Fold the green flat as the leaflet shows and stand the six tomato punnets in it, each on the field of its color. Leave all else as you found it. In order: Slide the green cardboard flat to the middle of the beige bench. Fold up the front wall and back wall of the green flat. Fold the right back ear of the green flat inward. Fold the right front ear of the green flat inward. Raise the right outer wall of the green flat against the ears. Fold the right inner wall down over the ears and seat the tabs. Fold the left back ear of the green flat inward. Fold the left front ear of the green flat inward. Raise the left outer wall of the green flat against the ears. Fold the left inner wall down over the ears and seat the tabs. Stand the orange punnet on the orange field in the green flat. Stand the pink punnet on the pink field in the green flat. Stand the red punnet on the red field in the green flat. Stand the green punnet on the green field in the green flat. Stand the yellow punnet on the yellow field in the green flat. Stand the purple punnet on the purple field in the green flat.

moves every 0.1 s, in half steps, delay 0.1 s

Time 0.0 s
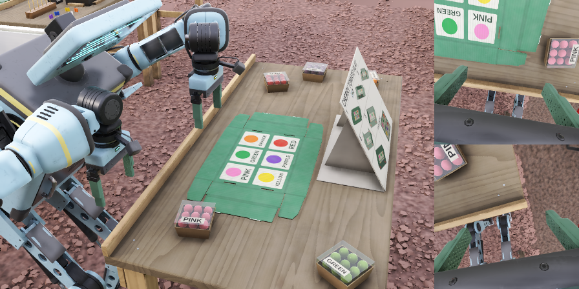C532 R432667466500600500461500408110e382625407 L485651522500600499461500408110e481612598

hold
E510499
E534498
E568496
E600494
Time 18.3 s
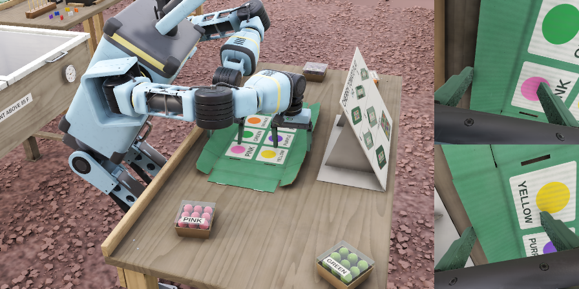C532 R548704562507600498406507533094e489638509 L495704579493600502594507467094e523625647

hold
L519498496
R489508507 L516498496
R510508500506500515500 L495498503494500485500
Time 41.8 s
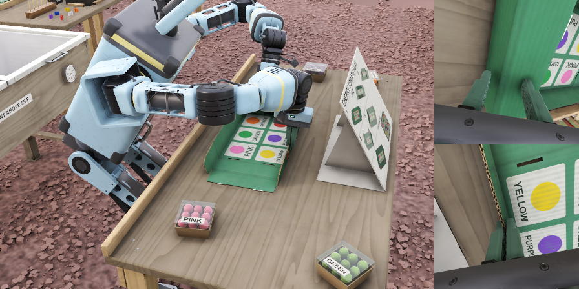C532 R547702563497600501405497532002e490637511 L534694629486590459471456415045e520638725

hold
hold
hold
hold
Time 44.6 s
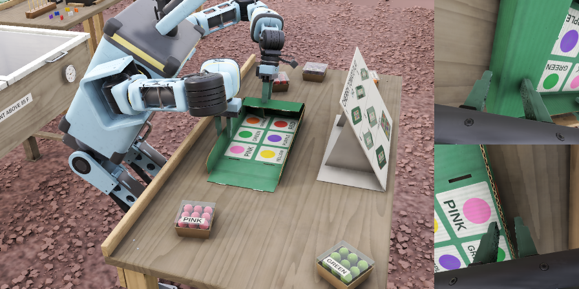C532 R495703581502600499405502532023e485628507 L534696628489594468469466411043e523636721

hold
hold
R502500500500500500476
hold
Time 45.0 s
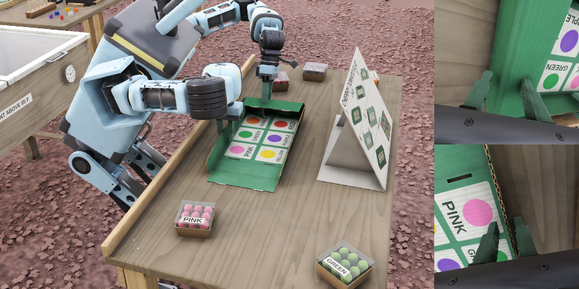C532 R496705580502600499405502532023e485630506 L534696628489594468469466411043e523636721

hold
hold
L503508503502500500503
R500500500 L503500503493500504500
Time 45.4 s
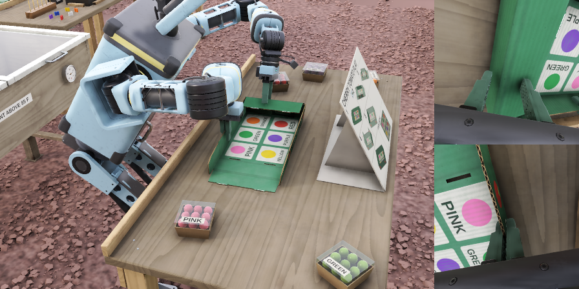C532 R496705580502600499405503532002e485630506 L534696628489594468469466411044e523636721

L500492502483500506500
L500494502487500505500
hold
hold
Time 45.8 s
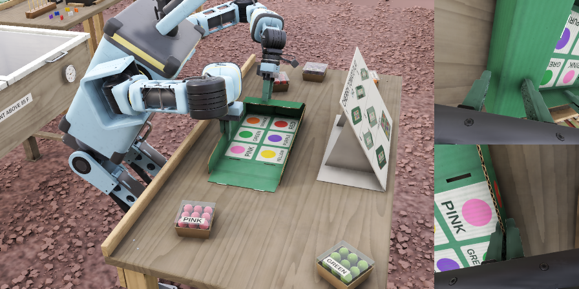C532 R496705580502600499405503532002e485630506 L534695628486591460470458414046e521638724

L497512497515500494510e513484475
L496522493528498489504e523468450
L497530495534498488500e526468436
L500536502537500490491e525478439
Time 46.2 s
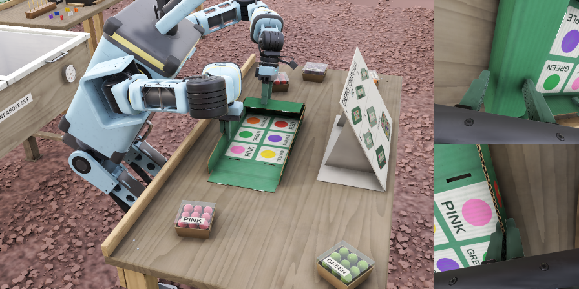C532 R496705580502600499405503532002e485630506 L534697627491596472470471409050e523635719

L504532507539500489500e524480433
L505524511538500487493e519474430
L505516513538500487500
L506512515538500487497
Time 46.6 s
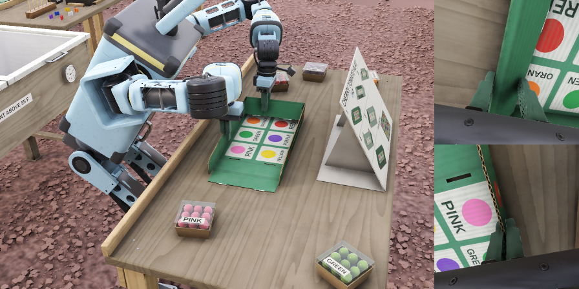C532 R496705580502600499405503532002e485630507 L534702628500600498468498405034e528629705

L506508517538500487500
L508504519535500490500
L505504513523500493500
L504504509
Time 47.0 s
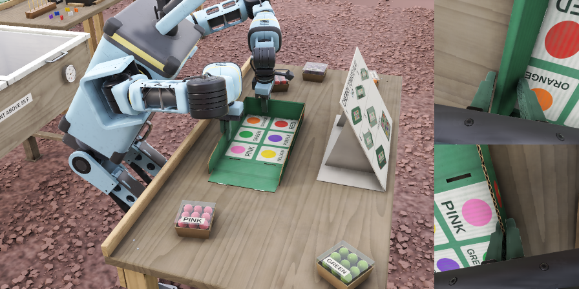C532 R496705581502600499405503532002e485630507 L535703630508597522469524408033e530625692

L504504509504500499467
hold
hold
hold
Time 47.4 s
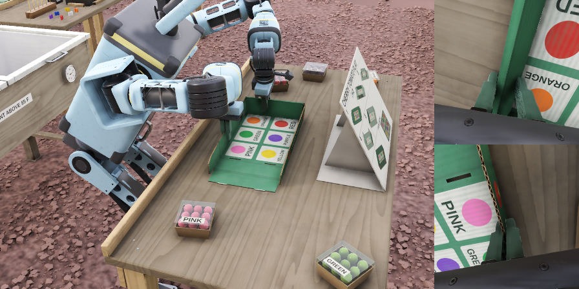C532 R496705581503600499405503532002e486630507 L535703630508597523469524408026e530624690

L504506507498500502500
L503506505485500506500
L501506504475500508500
L501506506472500511500e490520562
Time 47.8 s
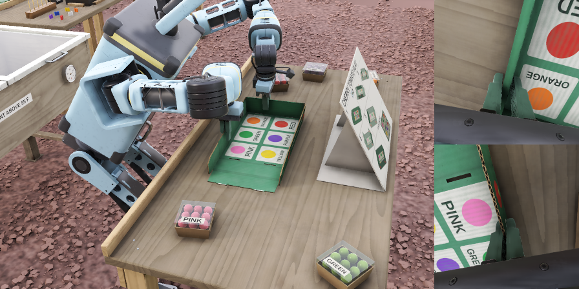C532 R496705580503600499405503532002e485630507 L535702631505599513469514406013e529626696

L502506508478500509500
L502504508
hold
hold
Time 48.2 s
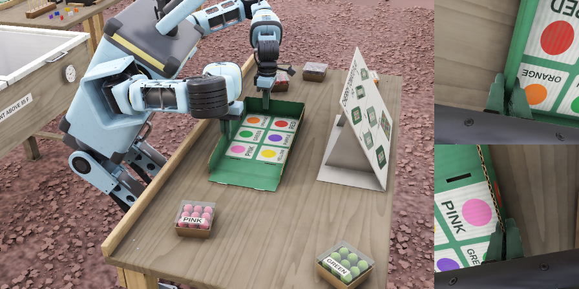C532 R496705581503600499405503532002e486630507 L535703631500600499469499405009e528629706

R497500497500502502520
hold
R500500500 L503504505500500500500
L503504503
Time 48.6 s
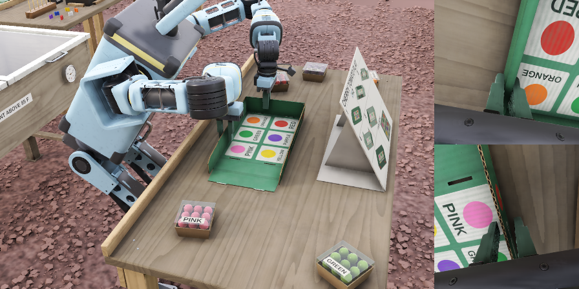C532 R496705580502600499405502532022e485630506 L535703631500600500468500405009e528629706

R498478502502500500512
R493440504e483460498
R514424507506500499500
R554436512516500496500
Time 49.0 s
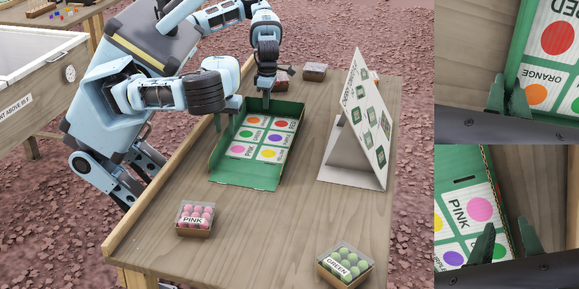C532 R496697581502600500405502532034e484626506 L535703631500600500468500405009e528629706

R585462520523500495491
R599486529525500492500
R604498534525500492486
R607500537525500492500e522528514
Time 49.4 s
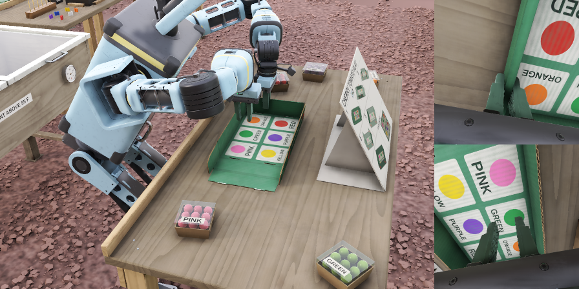C532 R514690586507598517406501533019e482627504 L535703631500600500469500405009e528629706

R607500537524500490492e525528521
R605502537526498490500e528536524
R604502542526498490492
R601502549526500490500
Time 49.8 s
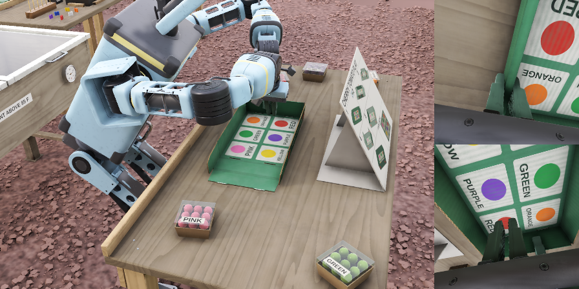C532 R537690594512593535405500532001e488634508 L535703631500600500469500405009e528629706

R589504564525500492500
R572504580525500492500
R556510594519500494500
R543524599509500496500
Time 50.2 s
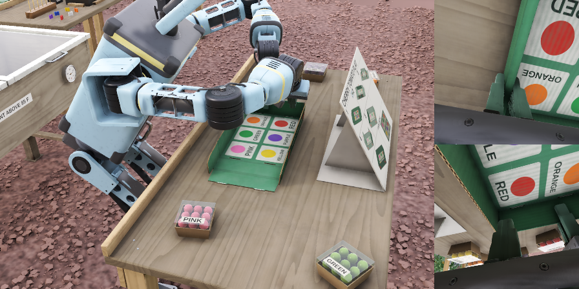C532 R555690609517584552405499532000e496643518 L535703631500600500469500405009e528629706

R529532580
R511538540e512512534
R502530510
R498518500
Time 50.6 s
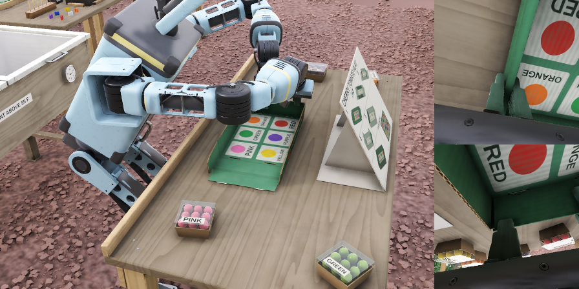C532 R560696622518582554405500532000e502647532 L535703631500600500469500405009e528629706

hold
hold
R498528500
R498536500
R498538500
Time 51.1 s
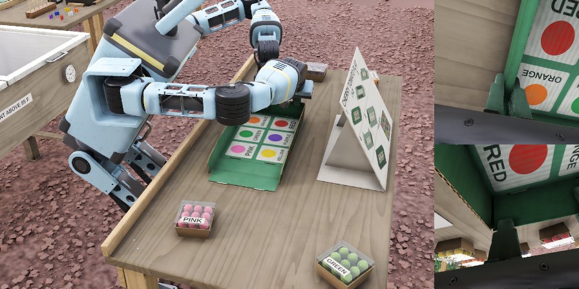C532 R560696622519581555405500532000e501648531 L535703631500600500469500405009e528629706

hold
hold
R498540500 L502504502500500500510
R498548500 L502504502500500500508
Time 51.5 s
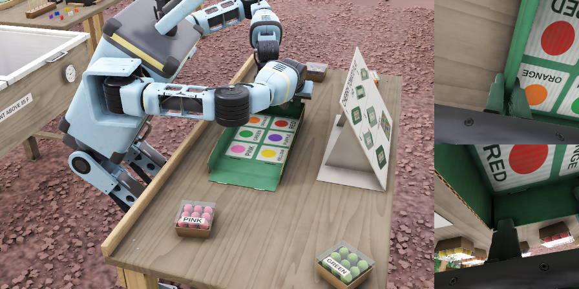C532 R560696622519580556405501532000e501648531 L535703631500600500469500405009e528629706

R498554500
R498552500
hold
R498552500
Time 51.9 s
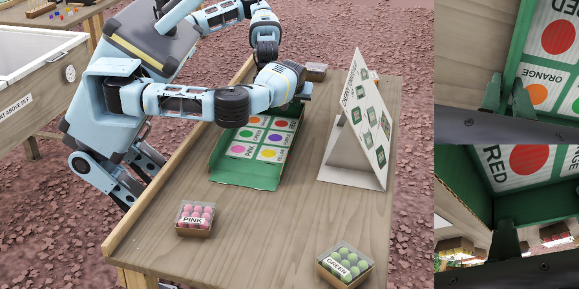C532 R560697622520580557405501532000e501649530 L535703631501600500469501405017e528629706

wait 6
L506504501
hold
hold
hold
R497508497 L499482494498502502507
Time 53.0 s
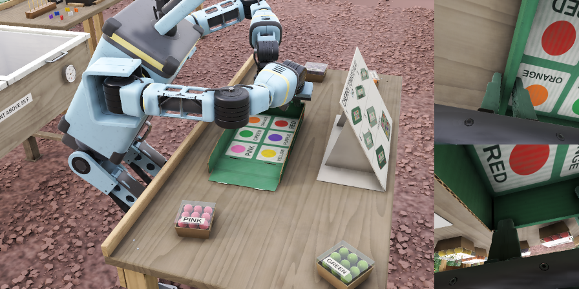C532 R560697622520579557405501532000e501649530 L535703631501600500469500405017e528629706

R493470489489498505500 L493462489
R478456468492484500500 L490450494500500500500
R457468438491470498500 L486450503502496500500
R450484425491464498500 L500460498502484500500e492474500
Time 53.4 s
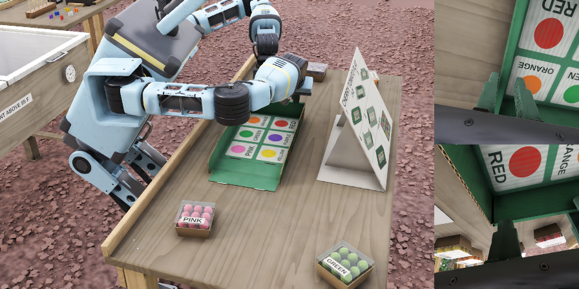C532 R557691617515583554403501524000e500646528 L533695630500600500469500405024e527626706

R452488427491462498500 L515474493500470500500e496480491
R449490432493462497500 L523484484500464500500e500484484
R444490433493462495500 L526490480500464502503
R440492434493462495500 L528496477502462500500
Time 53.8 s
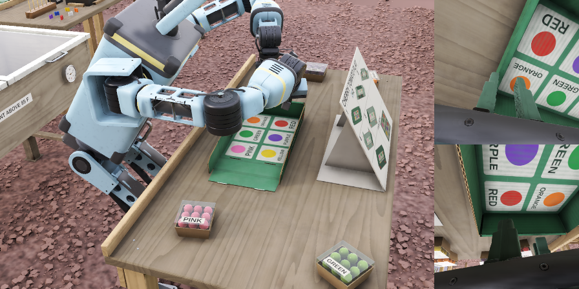C532 R546688601502586551400505496000e494645516 L536689628500600500490500400024e526622704

R436494437491462498500 L527498475502462500500
R434496443491462498500e468492458 L525498476500464500500
R432496446493462497500e469490462 L525500476500464500500
R429498449493462497500 L526500478500462500500
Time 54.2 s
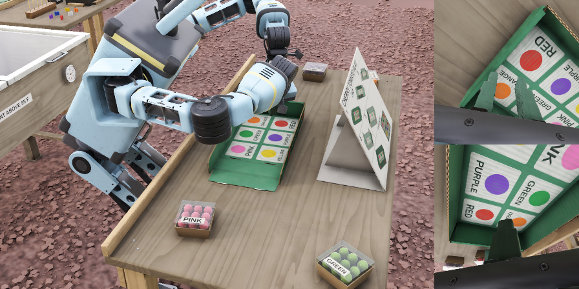C532 R532687588491589545406507468000e487645505 L542688623499600500519501402027e527621698

R425500451491464498500 L525500476500462500503
R424502456491464498500 L525502476502464500500
R424502456493462497500 L525504476502464500500e503496469
R425504458493462497500 L525504474500464500500e503496467
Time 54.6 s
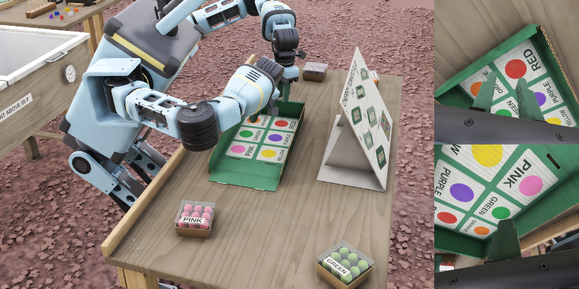C532 R516687577482591536419506442000e479644497 L548688617499600501546501411030e529621691

R423506460491464498500 L525502474500464500500
R423508460491464498500 L525504474500462500500
R423510460493464497500e464500476 L525504474500462500500
R422514463493462497500e461498474 L523506474500464500503
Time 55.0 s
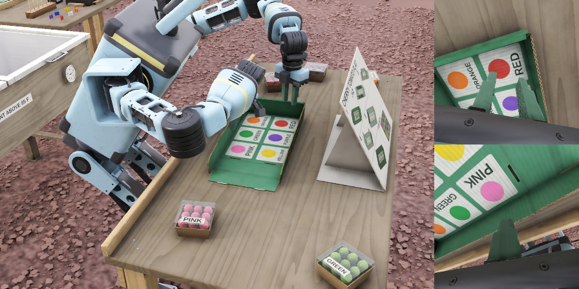C532 R499688568475594525438504422000e471645490 L553689612498600501569502428030e529621684

R420514465491462498500e464500476 L523506474502464500500
R421516467491464498500e464504477 L522508472502464500500
R427516469493466497500e464504479 L520510471500464500500
R457510481496478499500 L518510471500462498500
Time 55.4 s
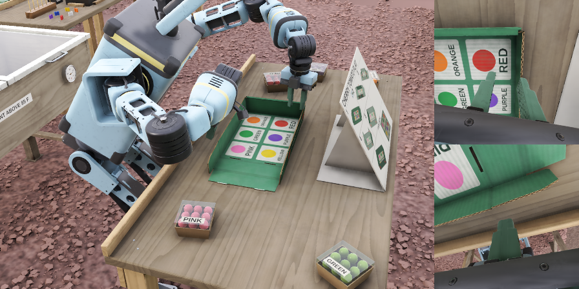C532 R481691560473595512462501407000e462645485 L558691606498600501586502450033e530622676

R486504493 L517512476500466498500
L511508485500480500500
hold
hold
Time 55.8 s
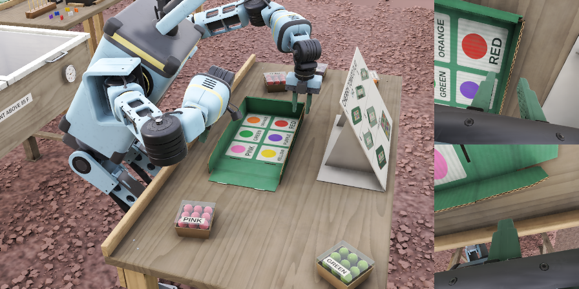C532 R478692558472596509468500405000e460645483 L561692601498600500595502468033e530624670

L500500500
L500506500500500500497
L503534505
L505560511500500500488
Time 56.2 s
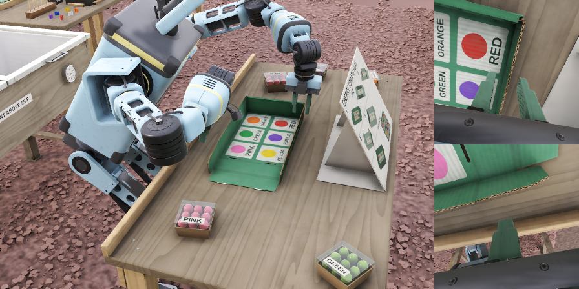C532 R478692558472596509468500405000e460645483 L561694601498600500595502468030e530624670

L504562509
R500504498 L501548504500500500480
R497522488 L500526498
R496542481
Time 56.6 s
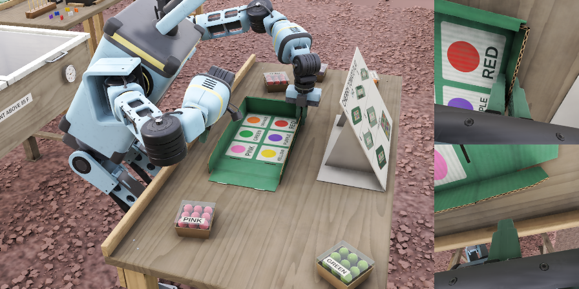C532 R478693558472596509468500405000e460645483 L562705603497600500595503468003e532630670

R495552477
R502550475
R531532472
R564512475e513500505 L500504500
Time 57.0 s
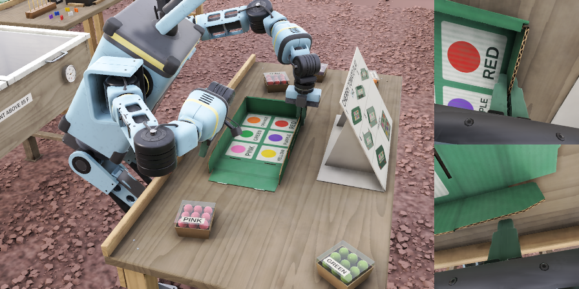C532 R478703553472596509468500405000e454651481 L562705603498600500595502468002e532631670

R583502485e537494516
R588500498e551498525
R580500525e566500536
R565500553e574500545 Le499494496
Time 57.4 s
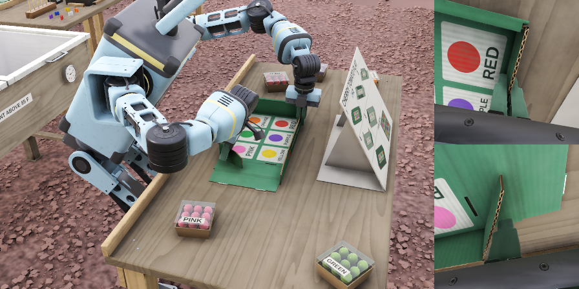C532 R495704551472595509468500405000e461651484 L562705603498600500595502469002e532631670

R539500571e568502546
R513500575e555502541
R489500568e541502534
R477494552500500498500e525496521
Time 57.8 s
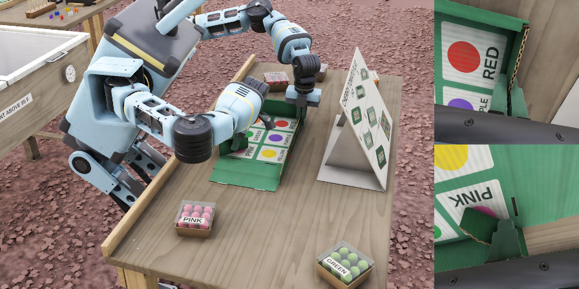C532 R502704566472596509468499405000e476651493 L562705603498600500595502468002e531630670

R495466513496500484500e503472503
R523438474491500469500
R548444452490500463500
R563468444488500468500
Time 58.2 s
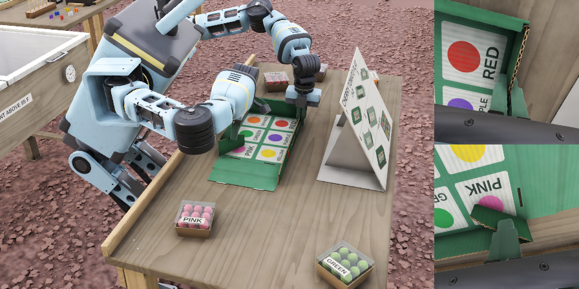C532 R503695566487599504468500405000e477645495 L562705603498600500595502468002e531630670

R575484442493500479500
R579494441
R581500440
R581502442e508498506
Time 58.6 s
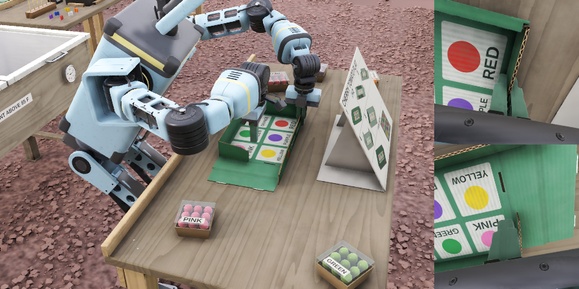C532 R520692554500600500468500405000e473643492 L562705603498600500595502468002e531630670

R579500443e508494506
R579500443
R577508441
R569522441
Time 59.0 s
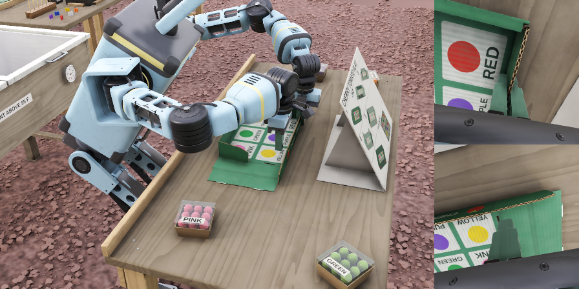C532 R537692541500600500469500405000e475643493 L562705603498600500595502468002e531630670

R545548447
R517568457
R476552483
R445520513
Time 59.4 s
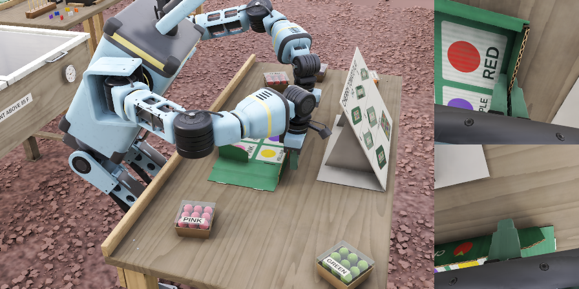C532 R544703530499600500469500405000e476648494 L562705603498600500595502468002e531630670

R430502536
R432502553e478494483
R455502570
R480502581
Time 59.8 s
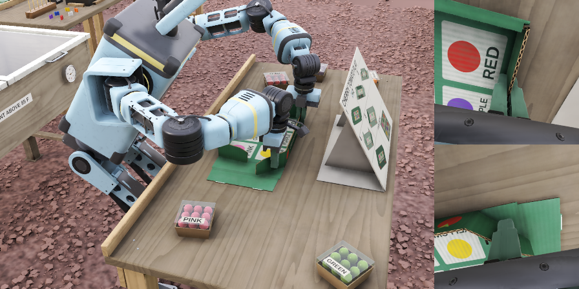C532 R530704539501600500468500405000e470649489 L562705603498600500595502468002e531630670

R512502579
R536502568
R552502548
R551496527502500500500
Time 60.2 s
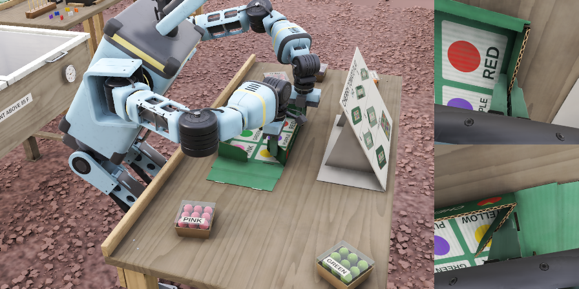C532 R534704555500600500469500405000e479649497 L562705603498600500595502468002e531630670

R516466507511500495500
R471436488519500492500
R438444469513500495500
R423468458e427486441
